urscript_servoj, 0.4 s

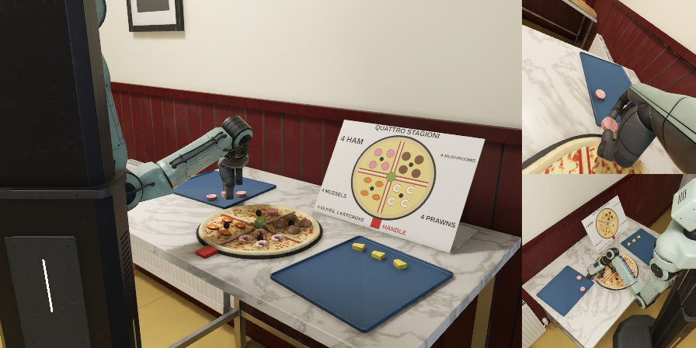R joints 55 2 111 34 -94 -58, 415 -271 907, 1 0 -100, 98 18 1, 11, tips 22 34 128, 23 77 130, 8 53 76, -13 51 68. Torso joints 730. Base. Camera -917 -423 1390, 96 4 -29, 3 -100 -1
servoj([0.9679, 0.0317, 1.9336, 0.5937, -1.6469, -1.0089])
rq_move(230)
set_thumb([0.022, 0.034, 0.128])
set_index([0.023, 0.077, 0.130])
set_middle([0.008, 0.053, 0.076])
set_ring([-0.013, 0.051, 0.068])
set_torso([0.730])
set_base([0.000, 0.000, 0.0000])

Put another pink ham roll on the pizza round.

servoj([1.1543, 0.0443, 1.8563, 0.6169, -1.6624, -1.1426])
rq_move(254)
set_thumb([0.023, 0.039, 0.126])
set_index([0.024, 0.073, 0.129])
set_base([0.000, 0.000, 0.0001])
